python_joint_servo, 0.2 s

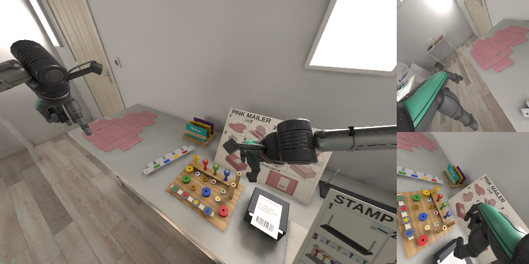R joints 129 46 -124 133 63 -60 87, 419 -87 219, -1 1 -100, 99 15 -1, 27, tips 16 16 108, 16 73 108, 6 44 75, -10 40 66, -21 39 60. L joints 114 84 -92 116 61 -106 87, 427 452 328, 1 0 -100, -42 -91 -1, 96, tips 15 12 123, 24 -106 124, 6 -107 125, -10 -40 66, -21 -39 59. Torso joints 293. Base. Head 9 31. Camera 123 13 564, 80 13 -59, 15 -99 -1
right.servo_j([2.257, 0.805, -2.170, 2.317, 1.107, -1.045, 1.510])
right.gripper.move(0.027)
right.move_thumb(0.016, 0.016, 0.108)
right.move_index(0.016, 0.073, 0.108)
right.move_middle(0.006, 0.044, 0.075)
right.move_ring(-0.010, 0.040, 0.066)
right.move_little(-0.021, 0.039, 0.060)
left.servo_j([1.990, 1.474, -1.603, 2.025, 1.061, -1.858, 1.527])
left.gripper.move(0.096)
left.move_thumb(0.015, 0.012, 0.123)
left.move_index(0.024, -0.106, 0.124)
left.move_middle(0.006, -0.107, 0.125)
left.move_ring(-0.010, -0.040, 0.066)
left.move_little(-0.021, -0.039, 0.059)
torso.move(0.293)
base.move(0.000, 0.000, 0.000)
head.move(0.150, 0.550)

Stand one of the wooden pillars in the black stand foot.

right.servo_j([2.141, 0.665, -2.193, 2.243, 0.986, -1.097, 1.754])
right.gripper.move(0.019)
right.move_thumb(0.016, 0.024, 0.107)
right.move_index(0.018, 0.063, 0.104)
right.move_middle(0.006, 0.044, 0.073)
right.move_ring(-0.010, 0.041, 0.065)
right.move_little(-0.021, 0.040, 0.059)
left.servo_j([1.990, 1.475, -1.603, 2.025, 1.062, -1.858, 1.527])
left.move_thumb(0.016, 0.012, 0.123)
left.move_middle(0.005, -0.106, 0.125)
head.move(0.148, 0.550)
